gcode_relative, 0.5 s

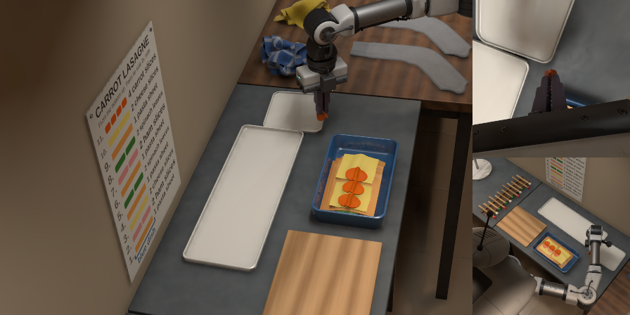R 713 -151 883, 1 0 -100, -80 -59 0, 4. Base. Camera 403 1284 1980, 27 -72 -64, -96 -28 -9

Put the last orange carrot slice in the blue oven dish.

G91 G1 X-62.0 Y63.1 Z0.6 A-0.4 B-0.5 C-20.1 S3.2
